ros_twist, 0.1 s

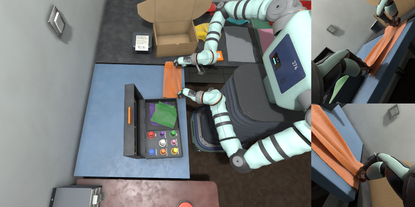R 454 -220 25, 31 -23 -92, 94 -8 34, 0, tips 11 34 105, 18 38 104, 5 42 107. L 445 -21 26, 40 -14 -91, -82 39 -42, 0, tips 15 -37 104, 19 -43 106, 3 -37 105. Base. Camera 601 379 870, -2 -39 -92, -100 1 2

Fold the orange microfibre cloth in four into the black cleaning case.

right_twist: {linear: {x: 0.000, y: 0.000, z: 0.000}, angular: {x: 0.00, y: 0.00, z: 0.00}}
right_gripper: {position: 0.000}
right_thumb: {thumb_x: -0.010, thumb_y: -0.090, thumb_z: 0.040}
right_index: {index_x: 0.014, index_y: 0.085, index_z: 0.039}
right_middle: {middle_x: -0.003, middle_y: 0.070, middle_z: 0.021}
left_twist: {linear: {x: 0.000, y: 0.000, z: 0.000}, angular: {x: 0.00, y: 0.00, z: 0.00}}
left_gripper: {position: 0.000}
left_thumb: {thumb_x: -0.010, thumb_y: 0.092, thumb_z: 0.047}
left_index: {index_x: 0.018, index_y: -0.082, index_z: 0.054}
left_middle: {middle_x: -0.009, middle_y: -0.069, middle_z: 0.026}
cmd_vel: {linear: {x: 0.000, y: 0.000}, angular: {z: 0.00}}
